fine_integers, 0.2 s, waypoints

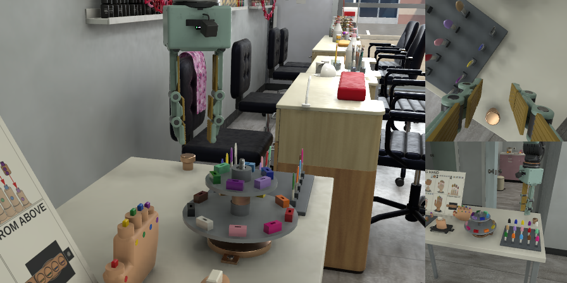R 804 -330 960, -1 2 -100, 88 47 0, 48. Camera 515 586 1215, 26 -93 -28, -96 -27 2
80429,-32969,96020,-16078,-26738,-125,4804

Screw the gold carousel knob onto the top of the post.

83290,-37712,93520,-13798,-28268,40,4804
